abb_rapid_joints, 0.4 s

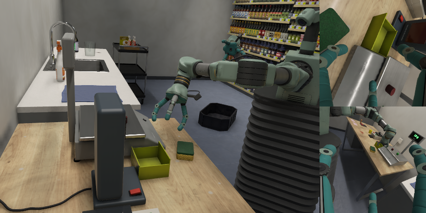R joints 53 34 -11 108 -88 104 -148, 409 -111 330, -19 96 -19, 98 18 -7, 142, tips 0 -82 147, 71 41 147, -71 41 147. L joints 115 71 -121 101 -162 125 92, 434 605 137, -1 63 -77, -32 73 60, 104, tips 0 60 147, 52 -30 147, -52 -30 146. Torso joints 369. Camera 64 1412 513, 42 -84 -34, -88 -48 8
T_ROB_R: MoveAbsJ [52.9,33.6,-10.6,108.4,-88.1,104.2,-147.9], vmax, fine, tool0;
T_ROB_R: g_MoveTo 142.1;
T_ROB_R: Set_thumb [0.0,-81.8,146.7];
T_ROB_R: Set_index [70.7,40.8,146.7];
T_ROB_R: Set_middle [-70.7,40.8,146.7];
T_ROB_L: MoveAbsJ [115.4,71.4,-121.3,101.4,-162.3,125.4,91.8], vmax, fine, tool0;
T_ROB_L: g_MoveTo 104.1;
T_ROB_L: Set_thumb [0.0,60.0,146.8];
T_ROB_L: Set_index [52.0,-30.2,146.5];
T_ROB_L: Set_middle [-52.1,-29.9,146.4];
Set_torso [368.6];

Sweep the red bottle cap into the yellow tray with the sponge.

T_ROB_R: MoveAbsJ [52.8,33.6,-10.5,108.6,-88.1,104.2,-147.9], vmax, fine, tool0;
T_ROB_L: MoveAbsJ [113.5,61.6,-130.7,106.1,-158.4,138.7,101.0], vmax, fine, tool0;
T_ROB_L: g_MoveTo 104.5;
T_ROB_L: Set_thumb [0.0,60.7,146.4];
T_ROB_L: Set_index [51.8,-30.3,146.4];
T_ROB_L: Set_middle [-51.9,-29.7,147.2];
